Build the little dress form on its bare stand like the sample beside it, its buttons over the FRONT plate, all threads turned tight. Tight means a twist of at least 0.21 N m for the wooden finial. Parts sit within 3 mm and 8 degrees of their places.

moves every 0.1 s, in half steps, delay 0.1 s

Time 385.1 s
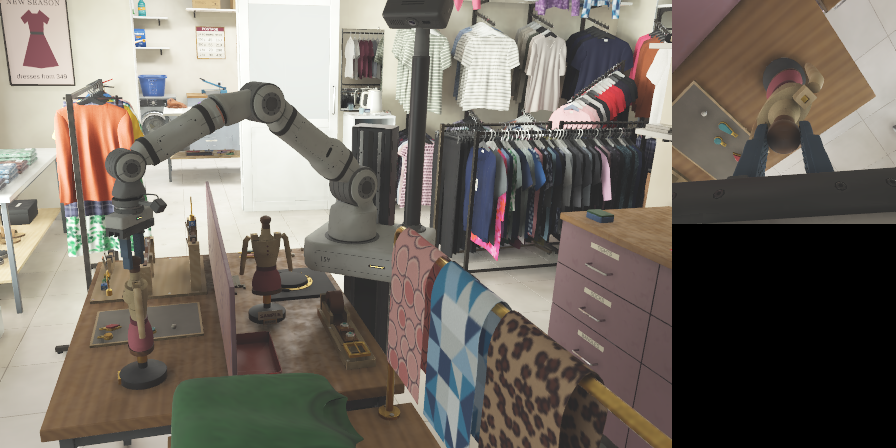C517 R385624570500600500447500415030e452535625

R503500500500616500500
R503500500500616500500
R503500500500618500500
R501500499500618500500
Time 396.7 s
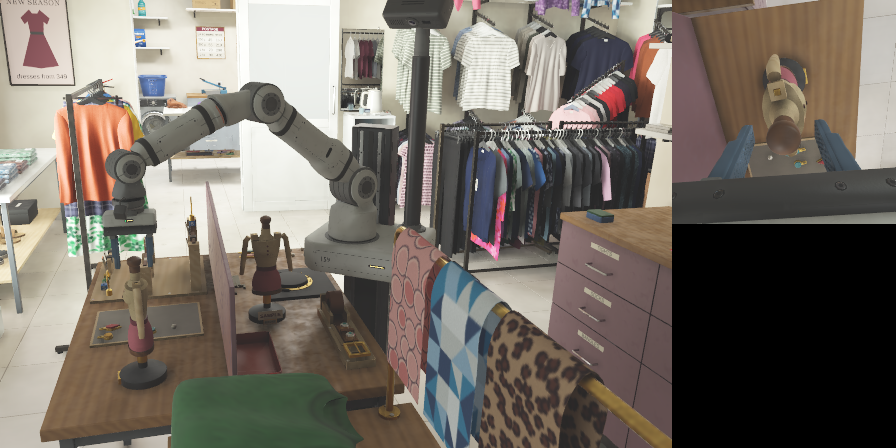C517 R385623570500600500402500478060e453535626

R499426501
R500414500
R500418500
R500440500
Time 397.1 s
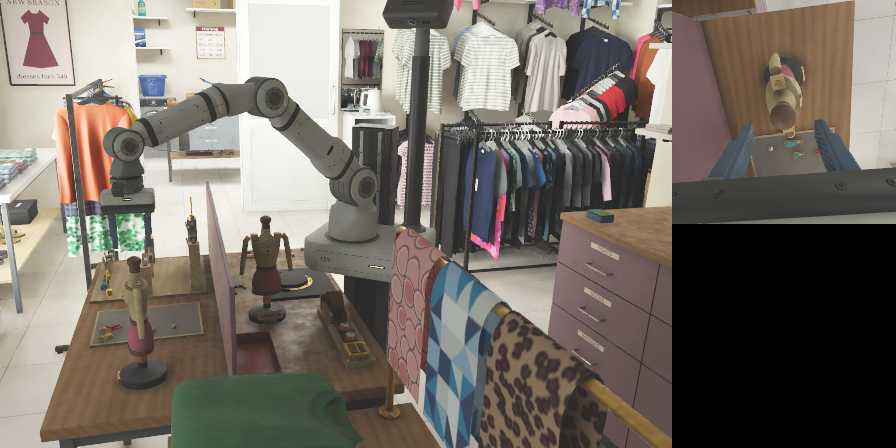C517 R385608570500600500402500478060e455531628

R500464500
R500484500
hold
hold
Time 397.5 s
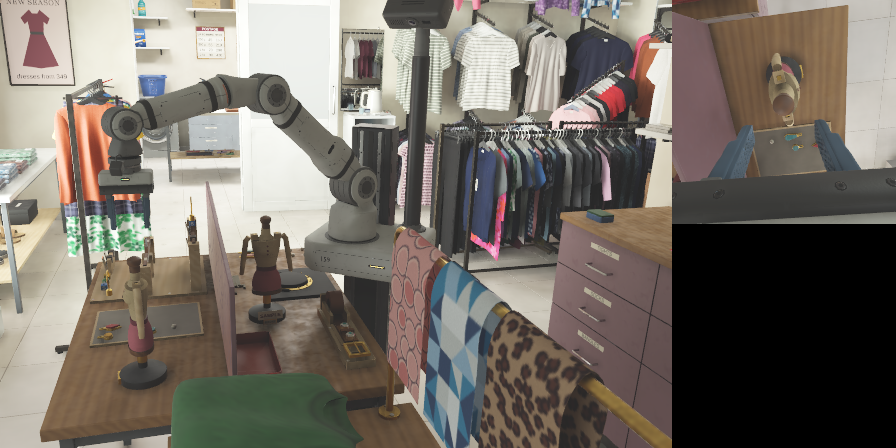C517 R385601570500600500402500478060e456530628

hold
hold
hold
hold
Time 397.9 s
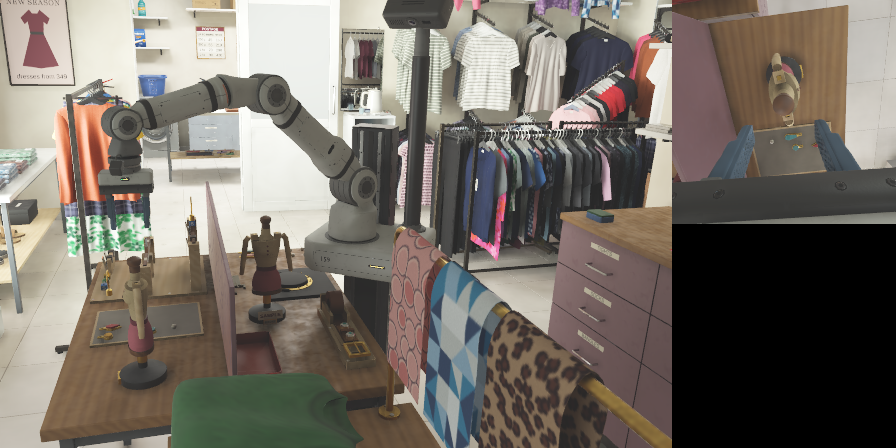C517 R384601570500600500402500478060e456530628

hold
hold
hold
hold
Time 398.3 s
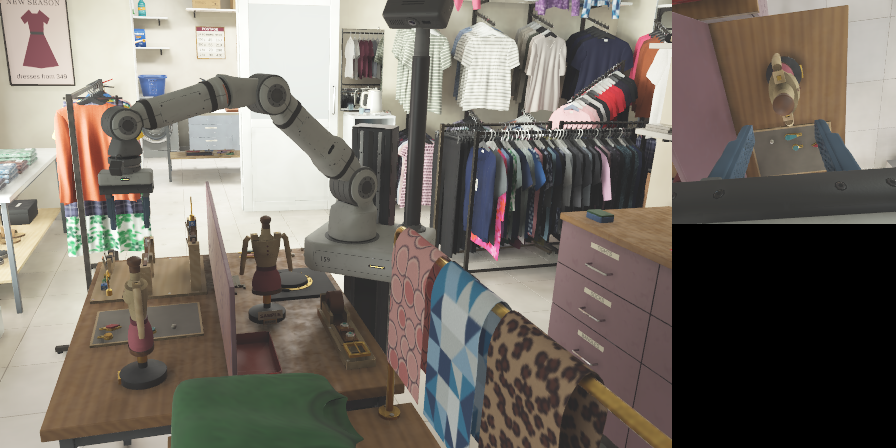C517 R384601570500600500402500478060e456530628

done
